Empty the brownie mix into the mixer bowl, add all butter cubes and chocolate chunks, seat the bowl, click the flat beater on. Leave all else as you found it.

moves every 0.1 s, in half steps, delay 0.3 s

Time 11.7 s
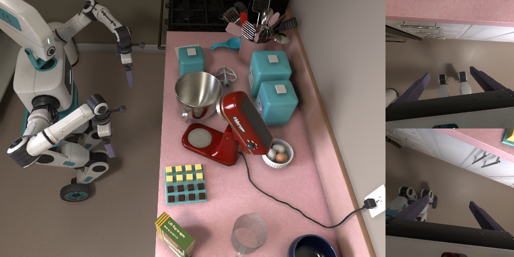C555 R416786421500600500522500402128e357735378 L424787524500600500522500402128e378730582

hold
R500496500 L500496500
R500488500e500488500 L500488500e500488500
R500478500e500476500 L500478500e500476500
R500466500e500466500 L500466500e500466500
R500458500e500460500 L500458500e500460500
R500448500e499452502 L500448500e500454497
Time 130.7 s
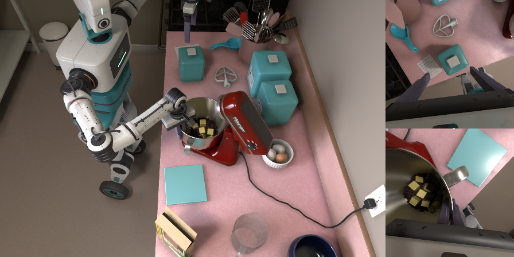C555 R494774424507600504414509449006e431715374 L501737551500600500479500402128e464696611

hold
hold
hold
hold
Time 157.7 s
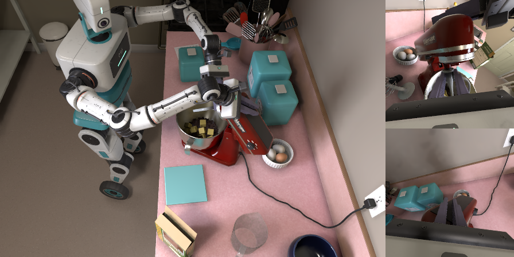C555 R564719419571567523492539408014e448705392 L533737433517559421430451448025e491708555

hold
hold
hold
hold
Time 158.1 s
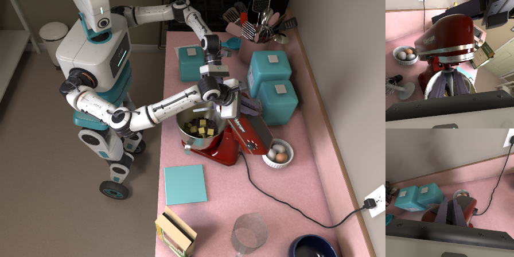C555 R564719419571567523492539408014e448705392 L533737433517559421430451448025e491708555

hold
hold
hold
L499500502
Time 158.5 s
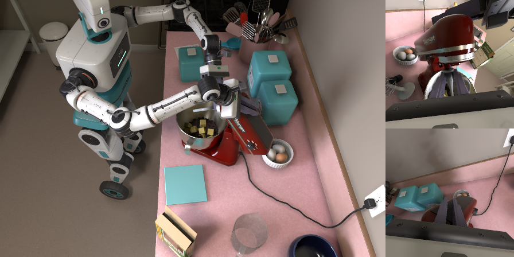C555 R564719419571567523492539408014e448705392 L533737433517559421430451448025e491708555

L500500500500500500523
hold
hold
hold
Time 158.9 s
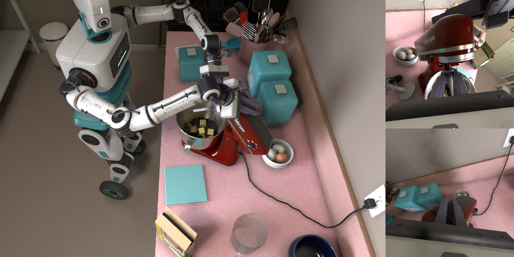C555 R563719419571567523492539408014e448705392 L533737433517559421430451448025e491708555

hold
hold
R501498498500500500540 L500500503
R504486488500500500540 L500494510
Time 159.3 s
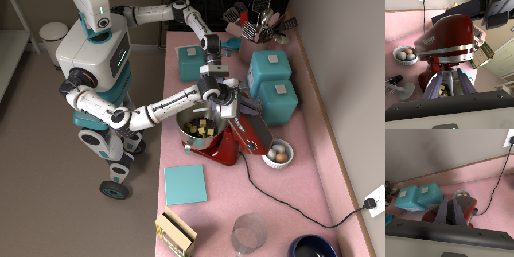C555 R563719419571567523492539408014e448705392 L533737433517559421430451448048e491708554

R502474477500500500540 L500488517
R480464456500500500540 L496480527
R455460436500500500540 L492472536
R440456425500500500540 L488464548
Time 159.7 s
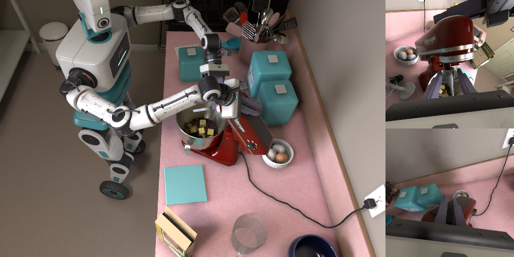C555 R564717417571567523492539408014e449704392 L533737435517559421430451448048e491708555

R438456426500500500528 L485458558500500500540
R445462439 L483454569502500501540e485474563
R459472454 L478452573502500501540
R479484475 L479460564500502500539
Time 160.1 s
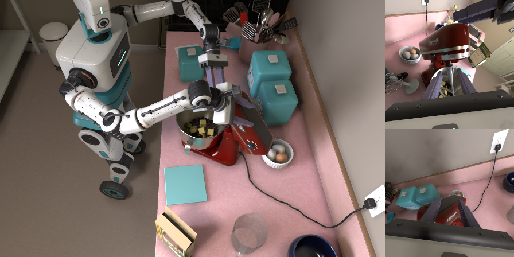C555 R554708403571567523492539408054e443702387 L531730443517559421430451448048e491706563

R494496491 L485472548
L493486524
L498496506
hold
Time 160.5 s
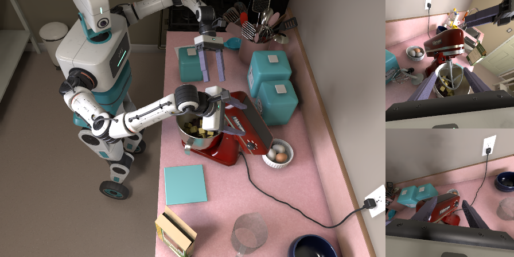C555 R547703395571567523493539408080e437701383 L526721458517559421430451448088e487702576

hold
hold
hold
hold
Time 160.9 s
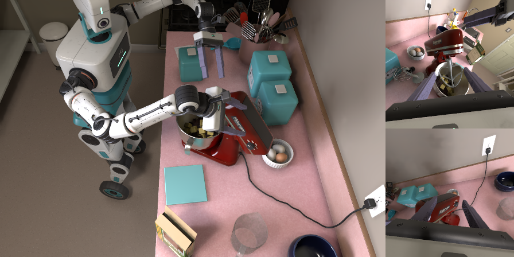C555 R547703394571567523492539408080e437701383 L526719460517559421430451448090e487701579

hold
hold
hold
hold
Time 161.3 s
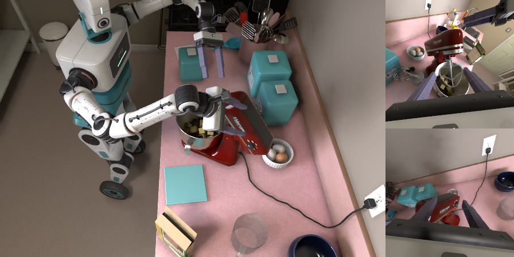C555 R547703395571567523492539408080e437701383 L526720460517559421430451448090e487702579

hold
hold
hold
hold
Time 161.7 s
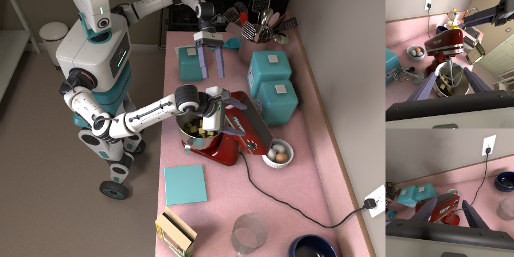C555 R547703395571567523492539408080e437701383 L526720460517559421430451448090e487702579

done
